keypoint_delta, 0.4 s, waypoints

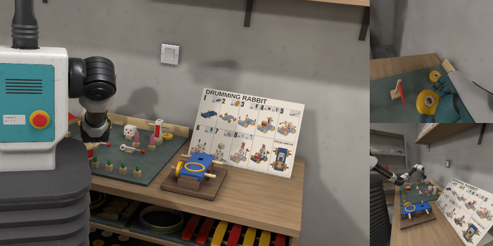R -366 586 1733, -16 98 -11, -39 4 92, 33, tips 15 14 125, 15 78 125, 7 44 63, -10 41 57, -22 41 52. Base. Camera 690, 3 32 95, 100 -9 0

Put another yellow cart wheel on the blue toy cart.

R537451462550496503567505476t501518498i502482497m500500499r499501499l500500500 B500500500
